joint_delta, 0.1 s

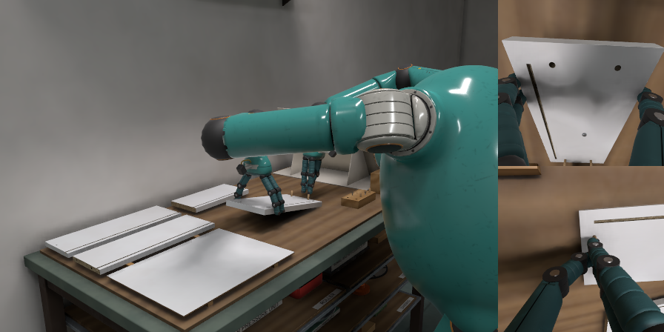R joints 103 56 -95 93 105 -61 -42, 515 -121 67, -1 20 -98, -10 97 20, 0, tips 0 15 141, 12 16 157, -12 18 157. L joints 87 49 -67 94 -98 89 70, 503 128 69, 0 1 -100, 99 12 0, 126, tips 0 78 144, 12 -77 145, -12 -76 145. Torso joints 450. Base. Camera -387 979 480, 71 -66 -24, -68 -73 -3

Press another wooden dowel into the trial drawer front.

R506490480501489510514500t500520482i500501500m500496500 L503502502501501501498497t500486505i500509503m500510503 T499 B500500500
